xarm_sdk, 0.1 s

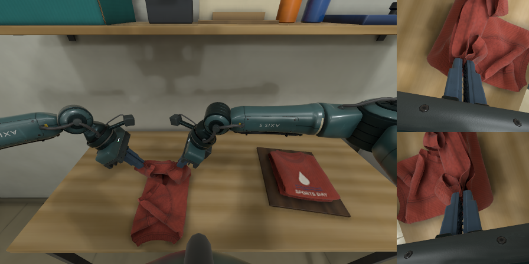R 437 55 946, 11 48 -87, 99 -14 4, 4. L 435 190 945, 11 -47 -88, -99 -16 -4, 4. Base. Head 0 38. Camera 116 0 1321, 79 0 -62, 0 -100 0
right.set_servo_cartesian([436.7, 54.9, 945.7, 177.1, -29.1, 83.4])
right.set_gripper_position(28)
left.set_servo_cartesian([435.0, 190.1, 944.5, -177.5, -28.4, -82.1])
left.set_gripper_position(34)
base.move(0.0, 0.0, 0.0)
head.move(0.1, 38.0)

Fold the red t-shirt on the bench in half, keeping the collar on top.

right.set_servo_cartesian([411.1, 55.9, 937.7, 177.6, -28.6, 86.2])
right.set_gripper_position(0)
left.set_servo_cartesian([409.3, 190.1, 936.5, -177.5, -28.4, -85.1])
left.set_gripper_position(51)
